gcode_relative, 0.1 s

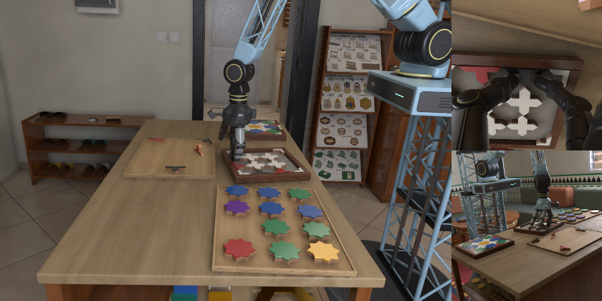R 648 38 46, -1 0 -100, 21 -98 0, 22, tips 0 -24 176, 30 125 157, 0 21 179, -30 124 157. Base. Camera 680 1173 466, 0 -94 -34, -100 -2 4

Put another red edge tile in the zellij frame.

G91 G1 X0.0 Y-0.4 Z1.4 A0.0 B0.0 C0.0 S21.6
